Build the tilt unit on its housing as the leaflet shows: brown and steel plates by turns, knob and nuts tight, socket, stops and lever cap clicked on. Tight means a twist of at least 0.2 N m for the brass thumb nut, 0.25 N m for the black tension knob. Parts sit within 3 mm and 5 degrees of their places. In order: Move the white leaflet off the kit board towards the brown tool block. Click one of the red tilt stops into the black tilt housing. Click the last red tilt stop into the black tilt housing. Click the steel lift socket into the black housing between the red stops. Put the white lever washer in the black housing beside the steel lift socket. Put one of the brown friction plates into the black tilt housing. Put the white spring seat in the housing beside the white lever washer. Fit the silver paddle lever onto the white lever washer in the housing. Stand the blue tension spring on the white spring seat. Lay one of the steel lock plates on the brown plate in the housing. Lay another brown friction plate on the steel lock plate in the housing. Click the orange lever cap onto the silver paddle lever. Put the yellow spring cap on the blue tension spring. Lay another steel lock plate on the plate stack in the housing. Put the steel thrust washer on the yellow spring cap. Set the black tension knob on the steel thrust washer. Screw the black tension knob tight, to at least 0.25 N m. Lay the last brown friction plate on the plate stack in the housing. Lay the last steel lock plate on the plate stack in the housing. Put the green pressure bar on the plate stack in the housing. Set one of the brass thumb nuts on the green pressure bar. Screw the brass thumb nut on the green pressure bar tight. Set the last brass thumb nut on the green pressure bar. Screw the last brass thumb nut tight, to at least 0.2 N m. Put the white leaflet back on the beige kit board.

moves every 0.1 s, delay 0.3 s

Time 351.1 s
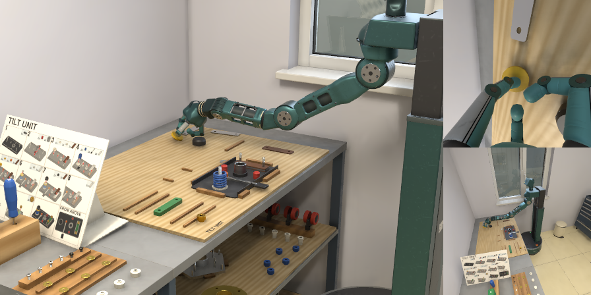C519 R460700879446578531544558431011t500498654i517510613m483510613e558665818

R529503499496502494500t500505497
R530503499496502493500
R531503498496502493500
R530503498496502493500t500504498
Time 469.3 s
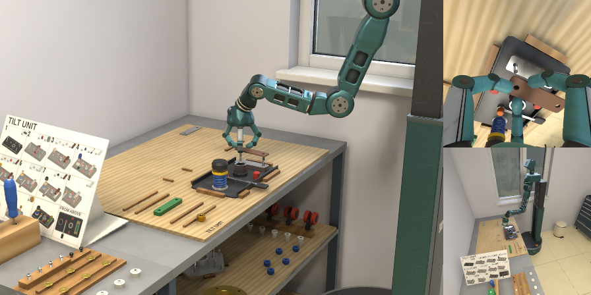C519 R516690804502600499586498448031t500483631i524514636m476514636e594643788

R498503506
R498506512
R498508513
R498507510501500499500
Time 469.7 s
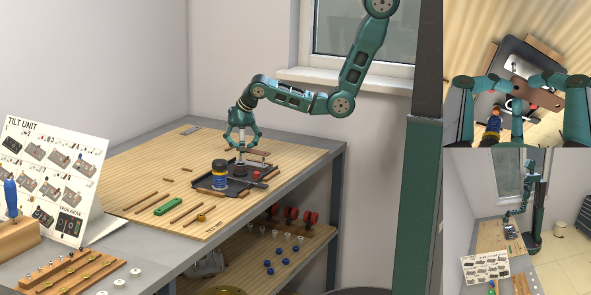C519 R516690804503600499586497449031t500483631i524514636m476514636e594643789

R499506505
R500506501
R500506500
R500505500
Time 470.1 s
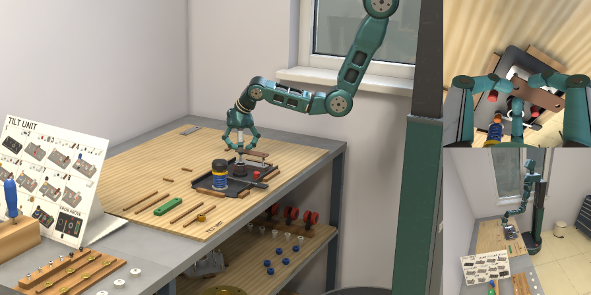C519 R515694809504600499586497449031t500483631i524514636m476514636e593642790

hold
hold
hold
R500507500
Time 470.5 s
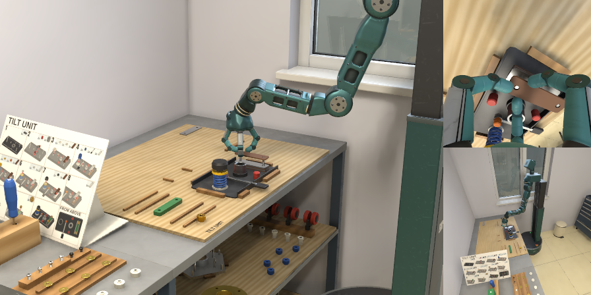C519 R515695809504600500586497449031t500483631i524514636m476514636e593642790

R500513500
R501515500
R500512500
R500507500
